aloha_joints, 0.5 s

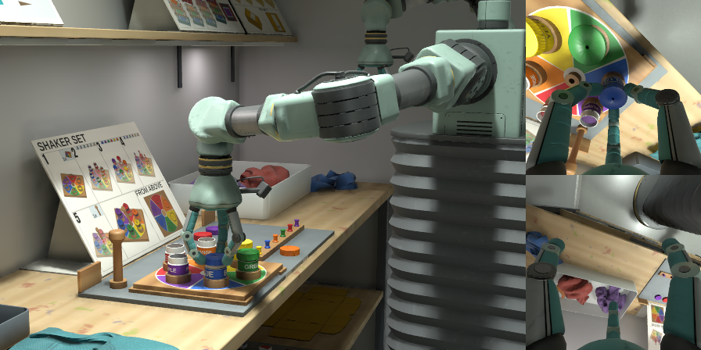R joints -27 133 28 114 -81 84 105, 409 -324 306, 0 0 -100, 0 100 0, 142, tips 0 -82 147, 71 41 147, -71 41 147. L joints 32 83 -42 103 -129 99 155, 369 521 79, 0 0 -100, -98 21 0, 36, tips 0 26 146, 22 -13 146, -23 -12 146. Torso joints 396. Base. Camera -368 1642 447, 49 -86 -16, -87 -50 0
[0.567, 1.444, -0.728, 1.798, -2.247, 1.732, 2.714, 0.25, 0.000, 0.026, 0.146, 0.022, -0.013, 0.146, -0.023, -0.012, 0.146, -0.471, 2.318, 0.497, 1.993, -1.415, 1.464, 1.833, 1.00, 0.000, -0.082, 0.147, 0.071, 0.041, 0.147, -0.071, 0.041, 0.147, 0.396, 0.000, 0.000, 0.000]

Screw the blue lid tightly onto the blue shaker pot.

[0.575, 1.441, -0.764, 1.791, -2.237, 1.695, 2.324, 0.14, 0.000, 0.002, 0.134, -0.008, 0.005, 0.126, 0.008, 0.005, 0.126, -0.472, 2.320, 0.498, 1.992, -1.414, 1.464, 1.834, 1.00, 0.000, -0.082, 0.147, 0.071, 0.041, 0.147, -0.071, 0.041, 0.147, 0.396, 0.000, 0.000, 0.000]
